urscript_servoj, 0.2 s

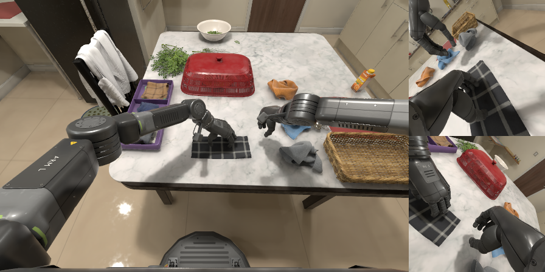R joints 93 52 -117 104 50 -43 63, 506 -229 106, -4 -1 -100, 98 20 -4, 26, tips 15 27 124, 21 67 125, 4 68 125, -13 68 122, -28 70 110. L joints 67 8 -92 55 106 -46 -58, 502 -69 15, 1 -2 -100, 0 100 -2, 60, tips 15 -9 124, 21 -83 125, 4 -84 126, -13 -83 122, -27 -85 109. Torso joints 319. Base. Head 0 52. Camera 78 -2 642, 60 0 -80, 0 -100 0
servoj([1.6187, 0.8996, -2.0377, 1.8157, 0.8701, -0.7546, 1.0995]) # right
rq_move(187) # right
set_thumb([0.015, 0.027, 0.124]) # right
set_index([0.021, 0.067, 0.125]) # right
set_middle([0.004, 0.068, 0.125]) # right
set_ring([-0.013, 0.068, 0.122]) # right
set_little([-0.028, 0.070, 0.110]) # right
servoj([1.1765, 0.1361, -1.6062, 0.9552, 1.8525, -0.8033, -1.0097]) # left
rq_move(96) # left
set_thumb([0.015, -0.009, 0.124]) # left
set_index([0.021, -0.083, 0.125]) # left
set_middle([0.004, -0.084, 0.126]) # left
set_ring([-0.013, -0.083, 0.122]) # left
set_little([-0.027, -0.085, 0.109]) # left
set_torso([0.319])
set_base([0.000, 0.000, 0.0000])
set_head([0.0008, 0.9063])

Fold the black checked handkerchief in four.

servoj([1.6193, 0.8992, -2.0376, 1.8149, 0.8716, -0.7544, 1.0982]) # right
set_middle([0.004, 0.067, 0.125]) # right
set_ring([-0.013, 0.067, 0.121]) # right
servoj([1.1659, 0.1377, -1.6005, 0.9487, 1.8587, -0.8024, -1.0261]) # left
rq_move(144) # left
set_thumb([0.015, -0.016, 0.124]) # left
set_index([0.021, -0.081, 0.125]) # left
set_middle([0.004, -0.082, 0.125]) # left
set_ring([-0.013, -0.078, 0.122]) # left
set_little([-0.027, -0.080, 0.109]) # left
set_base([0.000, 0.000, 0.0001])
set_head([-0.0015, 0.9043])
